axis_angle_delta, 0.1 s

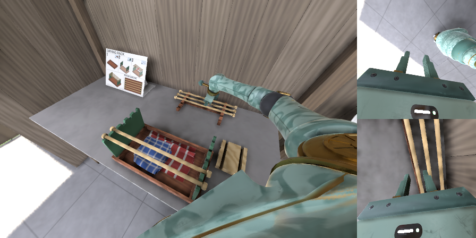R 584 -502 86, 34 -12 -93, 56 -77 30, 34. L 330 506 254, 0 1 -100, -42 -91 0, 36. Base. Head -28 48. Camera 116 -37 611, 59 -31 -74, -47 -88 0

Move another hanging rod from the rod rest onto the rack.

right position: 0.4 -0.4 -1.7; rotation: 0.40 -0.91 0.14 0.1
left position: 0.0 0.0 0.0
base: 0.0 0.0 0.0
